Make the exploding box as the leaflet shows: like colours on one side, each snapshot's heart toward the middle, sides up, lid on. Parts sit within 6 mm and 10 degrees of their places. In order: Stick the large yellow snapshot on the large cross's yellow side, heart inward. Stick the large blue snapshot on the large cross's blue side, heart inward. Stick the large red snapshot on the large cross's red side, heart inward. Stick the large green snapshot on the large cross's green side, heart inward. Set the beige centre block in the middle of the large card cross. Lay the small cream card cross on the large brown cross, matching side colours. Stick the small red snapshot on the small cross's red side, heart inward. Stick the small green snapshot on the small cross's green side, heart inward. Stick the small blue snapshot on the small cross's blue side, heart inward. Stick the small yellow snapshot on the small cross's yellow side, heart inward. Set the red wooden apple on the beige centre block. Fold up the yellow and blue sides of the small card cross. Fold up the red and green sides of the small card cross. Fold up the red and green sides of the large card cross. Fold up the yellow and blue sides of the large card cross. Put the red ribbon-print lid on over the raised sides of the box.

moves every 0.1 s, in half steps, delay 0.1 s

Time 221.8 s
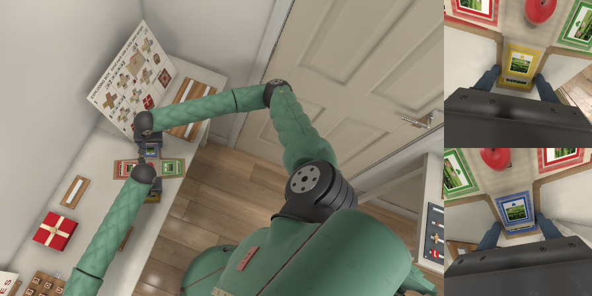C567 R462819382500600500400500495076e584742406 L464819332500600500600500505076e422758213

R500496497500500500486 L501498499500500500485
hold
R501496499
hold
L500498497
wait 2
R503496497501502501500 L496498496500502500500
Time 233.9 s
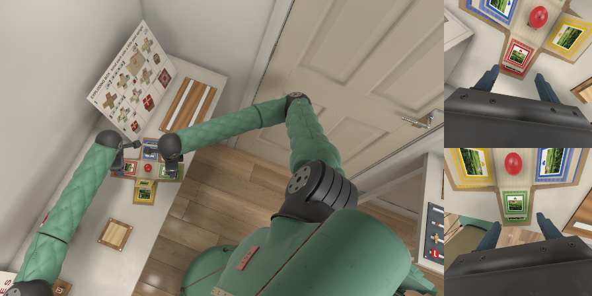C567 R486806354500600501493499600076e605751396 L436806356501600500507500400075e409727235

R501518496500518500500 L501518499501518501500
L500504497
hold
hold
hold
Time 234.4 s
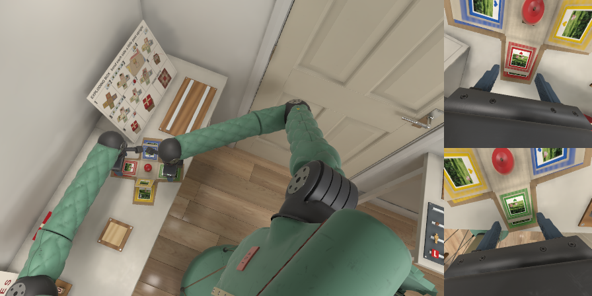C567 R487811353500600500510500600076e606755393 L436811357500600500491500400075e410727236

hold
R499512499500498500500 L501512499
R500528500 L501528499500498500500
R500532500 L500532497
R500528500 L499526499
R501518499 L501516499
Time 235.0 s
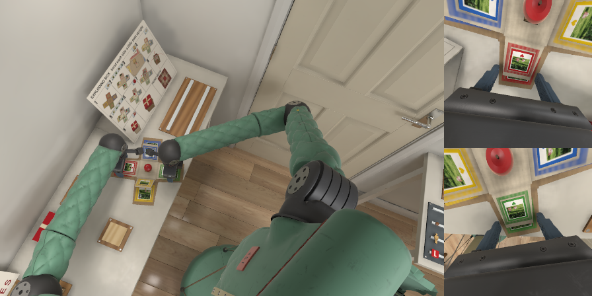C567 R486817353500600500509500600076e606756392 L436817357500600500492500400075e411730237

R503510497 L503510497
R501502496
hold
R500498497500500500486 L501498499500500500486
hold
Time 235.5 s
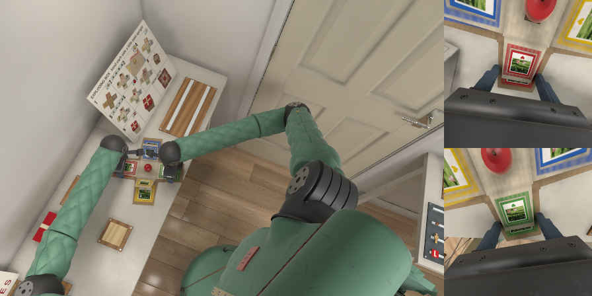C567 R486819353500600500509500600076e606757391 L436819357500600500492500400075e412732237

hold
hold
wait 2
R500494497500500494500 L501494496500500506500
R500490497500500489500 L503492497502500513500
R499488499500500486500 L503490497502500516500
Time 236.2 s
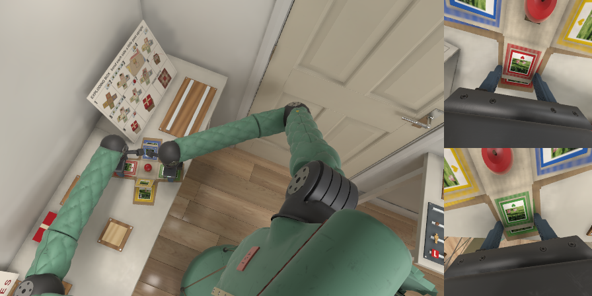C567 R486819353503600500508500600065e604758391 L436819357497600500492500400064e412731237

R499490499500500486500 L503490497500502514500e502486518
R497490500501500484500 L504488498500502514500
R496488499500500483500 L504486498502500516500
R494488497500500486500 L506488497502500513500
R496488499500500492500 L507488496500500508500
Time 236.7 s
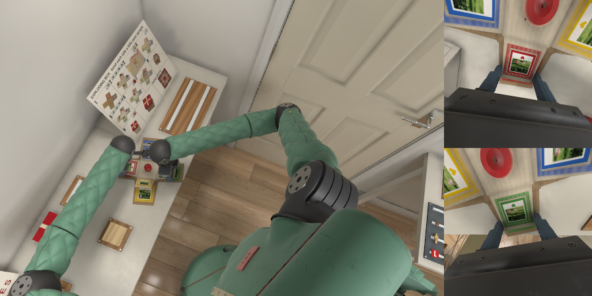C567 R486817353517599499508500600065e597759391 L436817358483599502492500400064e411727239

R496486499 L508488497
R493484499500500503500 L510484498500500497500
R490482499502500507500 L514480497498502493500
R487480499502500510500 L515478495500502492500
R484480499502500510500 L517480497498500490500
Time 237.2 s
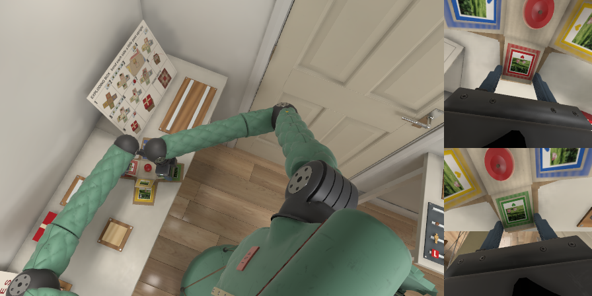C567 R485814353520598498508500600065e595759392 L437814357480598502492500400064e411726240

R482480499502500510500 L520482497500500489500
R479480499502500513500 L523482497500500486500
R479484499500500514500 L523484497500500486500
R479488499500500514500 L523488497500500486500
R479490499500500514500 L523490497500500486500
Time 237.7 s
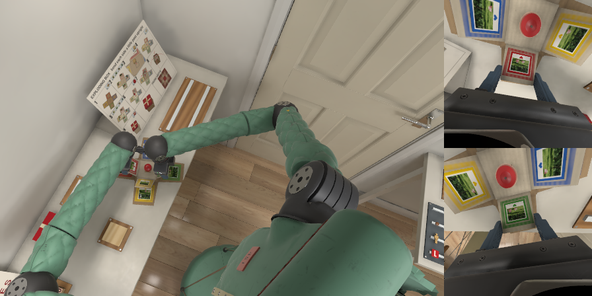C567 R481809353511599499509500600065e595758392 L441809357490599501491500400064e410726239

R482492499500500514500 L523492497500500486500
R484496499500500511500 L517496497500500489500
R497500497500500503500 L506498497500500497500
R508502497500500494500 L494502497500500506500
R520506497500500489500 L484506499500500511500
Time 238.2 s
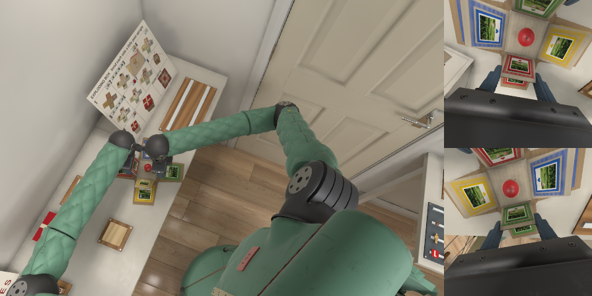C567 R477807354502600500509500600065e596758392 L445807357498600500491500400064e410727238

R525510497500498486500 L479510499502500516500
R525514497498498484500 L477512498502500516500
R523514497500500486500 L482514499502500513500
R518512495500500489500 L484512499500500511500
R513510498500500494511 L490510499500500508511
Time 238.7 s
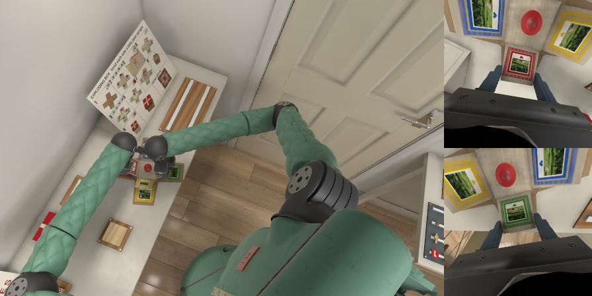C567 R483810353514599499508500600065e595759392 L439810357487599501491500400064e410726239

R507504498500500497500 L494504497
R503500497
hold
R504498498 L497496497500500497500
R517498497502500510500 L484498499501500490500
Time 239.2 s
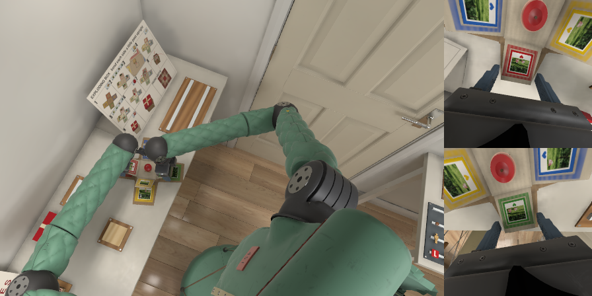C567 R484812353517599498508500600076e595759392 L438812357484599501491500400075e410726239

R528500497502500518500 L473500499500500483500
R534500496502500521500 L470500499498500479500e501504499
R531500497502500521500 L473500499500500480500
R518498495 L483498500500500489500
R506498497 L494498497
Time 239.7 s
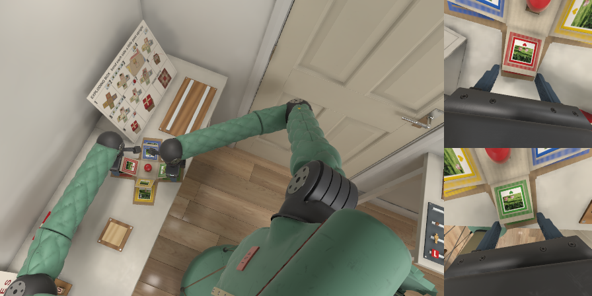C567 R491813353502600500508500600076e608754394 L432813358498600500491500400075e409727237

hold
R500498497500500500464 L500498497501500499464
hold
hold
hold
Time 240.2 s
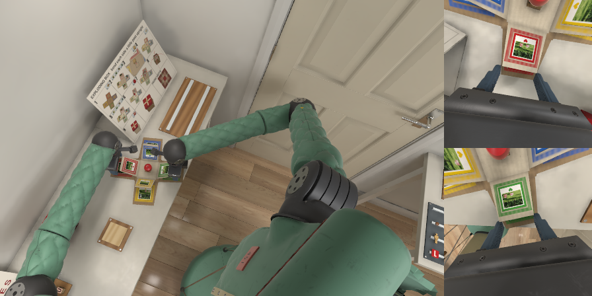C567 R491813353501600500508500600053e610753394 L431813358500600500491500400059e409727236

hold
hold
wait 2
R493496499 L508496497499500501500
R486494500 L516494498499502501500
R486488500 L514490500
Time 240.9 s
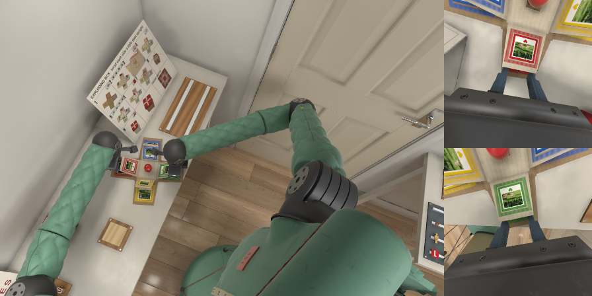C567 R490813353501600500508500600040e608754394 L432813358500600500491500400039e410727237

R487484499500500503500 L513486498
R486482497 L517482497500500497500
R482480499500500506500 L523478497500500494500
R476476499500500508500 L527476495500500492500
R472476498502500510500 L530476495500500492500
